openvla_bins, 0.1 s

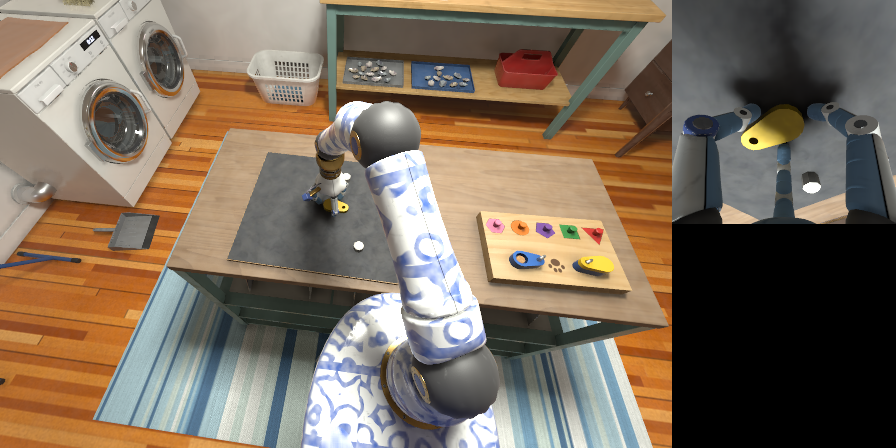R -16 -67 921, 0 52 86, -23 -83 50, 61, tips 0 -38 146, 33 19 146, -33 19 146. Base. Camera 778, 0 -52 -85

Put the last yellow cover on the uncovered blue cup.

128 128 128 128 128 128 94 128 130 128 126 127 128 130 127 128 128 128 128
